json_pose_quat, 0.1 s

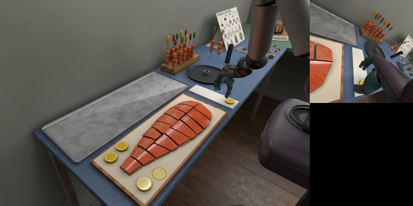R 389 -223 87, 1 0 -100, 85 -53 1, 55, tips 15 12 125, 24 82 126, 6 81 125, -10 40 66, -21 39 59. Base. Camera 139 600 571, 51 -64 -57, -77 -63 2
{"arm": {"position": [0.389, -0.223, 0.087], "rotation": [0.004, 0.875, 0.484, 0.004], "gripper": 0.055, "thumb": [0.015, 0.012, 0.125], "index": [0.024, 0.082, 0.126], "middle": [0.006, 0.081, 0.125], "ring": [-0.010, 0.040, 0.066], "little": [-0.021, 0.039, 0.059]}, "base": [0.000, 0.000, 0.000]}

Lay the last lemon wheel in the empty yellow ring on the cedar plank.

{"arm": {"position": [0.362, -0.274, 0.069], "rotation": [0.008, 0.907, 0.421, 0.005], "ring": [-0.010, 0.040, 0.065], "little": [-0.022, 0.039, 0.059]}}
